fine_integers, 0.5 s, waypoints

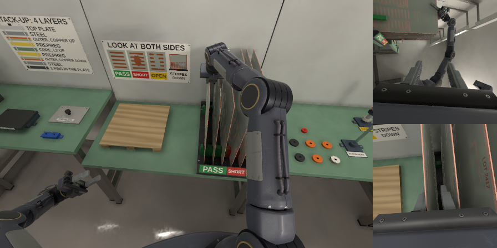R 751 -315 423, 48 -17 -86, -33 -94 0, 24. L 494 279 217, 6 -92 39, -3 39 92, 52. Base. Head -14 47. Camera 52 -18 924, 66 -16 -73, -24 -97 0
75103,-31536,42265,29025,-4966,7998,2353,49378,27871,21741,11682,340,557,5176,0,0,0,-2419,8191

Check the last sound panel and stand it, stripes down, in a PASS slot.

70087,-29715,49568,29030,-4963,8002,2352,49357,27863,21765,11680,339,558,5176,4,-5,1,-2408,8183
